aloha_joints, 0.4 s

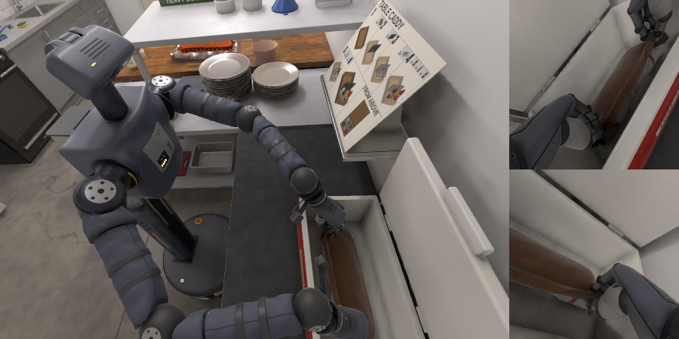R joints 60 49 -50 72 54 -67 22, 672 -399 113, -5 0 -100, 99 -10 -5, 2, tips 16 38 124, 22 55 126, 4 56 126, -12 48 122, -28 49 109. L joints 78 -9 -82 50 53 -64 42, 651 -147 115, -5 2 -100, -93 36 5, 0, tips 18 -41 123, 22 -57 126, 4 -54 125, -13 -49 122, -28 -51 109. Torso joints 761. Base. Camera 521 -480 848, -14 61 -78, 99 10 -9
[1.369, -0.157, -1.425, 0.868, 0.923, -1.109, 0.734, 0.00, 0.018, -0.041, 0.123, 0.022, -0.057, 0.126, 0.004, -0.054, 0.125, -0.013, -0.049, 0.122, -0.028, -0.051, 0.109, 1.042, 0.853, -0.877, 1.259, 0.942, -1.161, 0.385, 0.02, 0.016, 0.038, 0.124, 0.022, 0.055, 0.126, 0.004, 0.056, 0.126, -0.012, 0.048, 0.122, -0.028, 0.049, 0.109, 0.761, 0.000, 0.000, 0.000]

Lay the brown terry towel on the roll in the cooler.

[1.382, -0.156, -1.450, 0.863, 0.951, -1.102, 0.736, 0.05, 0.015, -0.036, 0.124, 0.021, -0.058, 0.125, 0.004, -0.058, 0.125, -0.013, -0.058, 0.122, -0.028, -0.059, 0.109, 1.047, 0.850, -0.877, 1.250, 0.950, -1.173, 0.378, 0.05, 0.015, 0.036, 0.124, 0.021, 0.058, 0.125, 0.004, 0.058, 0.125, -0.012, 0.056, 0.122, -0.028, 0.059, 0.109, 0.760, 0.000, 0.000, 0.000]
